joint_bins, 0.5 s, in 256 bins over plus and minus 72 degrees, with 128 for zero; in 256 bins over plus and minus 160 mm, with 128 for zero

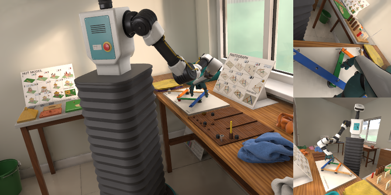R joints 19 24 76 60 -92 -87, 443 -298 67, 4 1 -100, 12 99 2, 83, tips 15 -3 125, 23 94 127, 6 97 125, -10 40 66, -21 39 60. Torso joints 443. Base. Camera -1045 -725 634, 83 45 -34, 44 -89 -12

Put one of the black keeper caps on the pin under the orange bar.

111 148 144 149 123 123 128 128 140 128 128 117 128 128 113 128 128 128 128 128 128 128 128 128 128 128
